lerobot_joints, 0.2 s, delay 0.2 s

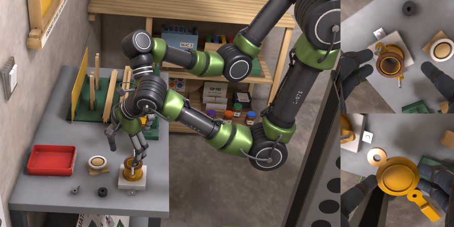R joints -29 25 87 43 -110 100, 503 95 124, 0 1 -100, 57 -82 -1, 52, tips 0 -35 145, 12 34 147, -12 34 147. L joints 9 3 117 21 -85 151, 518 252 116, 1 1 -100, 91 -41 0, 65, tips 0 42 146, 12 -41 147, -12 -41 146. Torso joints 714. Base. Camera 301 1189 920, 9 -82 -57, -98 -16 8
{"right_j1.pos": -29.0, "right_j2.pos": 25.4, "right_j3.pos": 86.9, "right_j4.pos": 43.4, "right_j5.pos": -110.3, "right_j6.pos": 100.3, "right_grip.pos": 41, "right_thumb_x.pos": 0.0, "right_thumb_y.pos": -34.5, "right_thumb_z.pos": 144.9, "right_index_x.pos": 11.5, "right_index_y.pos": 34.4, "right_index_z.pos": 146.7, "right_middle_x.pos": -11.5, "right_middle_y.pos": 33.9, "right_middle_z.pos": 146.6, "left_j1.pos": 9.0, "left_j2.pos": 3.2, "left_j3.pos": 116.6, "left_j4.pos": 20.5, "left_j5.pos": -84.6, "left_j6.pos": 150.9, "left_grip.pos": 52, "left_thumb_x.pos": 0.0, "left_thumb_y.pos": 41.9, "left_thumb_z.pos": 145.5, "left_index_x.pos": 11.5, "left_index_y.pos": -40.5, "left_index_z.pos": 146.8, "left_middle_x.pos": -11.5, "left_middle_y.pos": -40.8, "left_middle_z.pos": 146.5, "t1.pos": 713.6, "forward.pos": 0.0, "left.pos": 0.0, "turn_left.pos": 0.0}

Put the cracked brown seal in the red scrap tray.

{"right_j1.pos": -22.6, "right_j2.pos": 19.8, "right_j3.pos": 96.0, "right_j4.pos": 42.8, "right_j5.pos": -109.0, "right_j6.pos": 107.6, "right_grip.pos": 29, "right_thumb_x.pos": 0.0, "right_thumb_y.pos": -18.4, "right_thumb_z.pos": 141.8, "right_index_x.pos": 11.5, "right_index_y.pos": 20.1, "right_index_z.pos": 144.3, "right_middle_x.pos": -11.5, "right_middle_y.pos": 20.7, "right_middle_z.pos": 144.3, "left_j1.pos": 6.3, "left_j2.pos": -2.2, "left_j3.pos": 115.4, "left_j4.pos": 19.5, "left_j5.pos": -78.0, "left_j6.pos": 151.1, "left_grip.pos": 52, "left_thumb_x.pos": 0.0, "left_thumb_y.pos": 42.2, "left_thumb_z.pos": 145.5, "left_index_x.pos": 11.5, "left_index_y.pos": -40.9, "left_index_z.pos": 146.8, "left_middle_x.pos": -11.5, "left_middle_y.pos": -41.1, "left_middle_z.pos": 146.5, "t1.pos": 713.7, "forward.pos": 0.0, "left.pos": 0.1, "turn_left.pos": 0.0}
